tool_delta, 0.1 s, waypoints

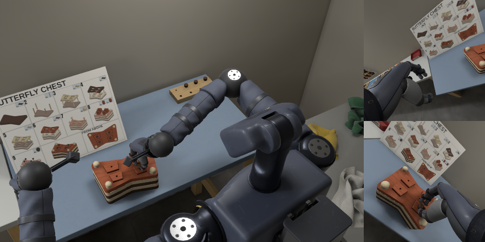R -132 1035 833, -3 100 3, -58 -4 81, 15, tips 15 30 124, 24 60 126, 6 61 125, -10 43 56, -22 42 51. L -376 895 613, 0 100 0, 66 0 -75, 50, tips 15 -14 124, 23 -79 126, 6 -80 125, -10 -41 66, -21 -39 59. Base. Camera 1147, 1 71 71, 100 -1 0

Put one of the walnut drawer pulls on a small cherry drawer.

R501509490504499500515t500494500i500509500m500508500r500496504l501497503 L501500500500500500499t500500500i500500500m500500501r500500500l500500500 B500500500
